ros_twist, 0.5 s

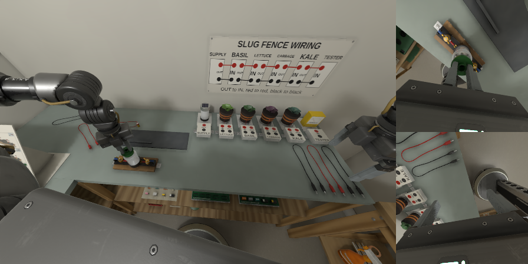R 428 -354 271, 0 0 -100, -100 -7 0, 110. L 362 401 140, 0 0 -100, 68 -73 0, 21. Base. Camera 126 19 617, 64 16 -75, 24 -97 0

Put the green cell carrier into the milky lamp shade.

right_twist: {linear: {x: 0.000, y: 0.000, z: 0.000}, angular: {x: 0.00, y: 0.00, z: 0.00}}
right_gripper: {position: 0.110}
left_twist: {linear: {x: 0.003, y: 0.005, z: -0.022}, angular: {x: 0.00, y: 0.00, z: 0.00}}
left_gripper: {position: 0.000}
cmd_vel: {linear: {x: 0.000, y: 0.000}, angular: {z: 0.000}}
